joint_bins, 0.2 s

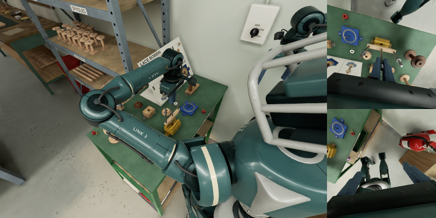R joints 149 44 -108 113 -43 98 -114, 310 -166 334, 0 0 -100, 0 -100 0, 110. L joints 132 51 -113 113 -63 90 -81, 390 217 225, 0 0 -100, -67 74 0, 7. Torso joints 363. Base. Camera -86 329 711, 66 -10 -74, -19 -98 -4

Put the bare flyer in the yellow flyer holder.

128 128 128 128 128 128 128 255 128 128 128 129 128 127 129 1 128 128 128 128
